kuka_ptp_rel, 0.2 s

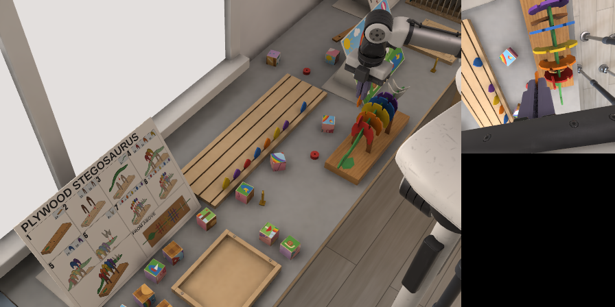R joints 88 109 -69 123 117 -96 114, 579 -136 212, 1 0 -100, -96 -26 -1, 3. Torso joints 529. Base. Camera -103 800 1232, 53 -38 -75, -59 -81 -1

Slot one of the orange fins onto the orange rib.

PTP_REL {A1 3.08, A2 -0.96, A3 1.46, A4 2.26, A5 0.38, A6 -0.79, A7 -0.56}
GRIP(0.0)
